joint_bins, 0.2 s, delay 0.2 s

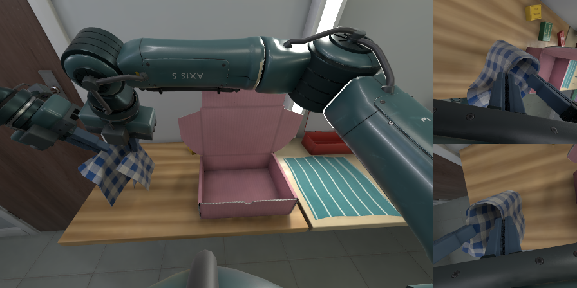R joints 111 -7 -88 85 -91 79 95, 417 175 191, 35 23 -91, 3 -97 -23, 3. L joints 101 77 -81 117 114 -74 46, 415 245 191, 25 -50 -83, 0 -85 52, 3. Torso joints 260. Base. Camera 115 -5 421, 79 -5 -61, -6 -100 0

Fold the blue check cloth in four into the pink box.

128 128 128 128 128 128 128 11 128 128 128 128 128 128 128 10 128 128 128 128
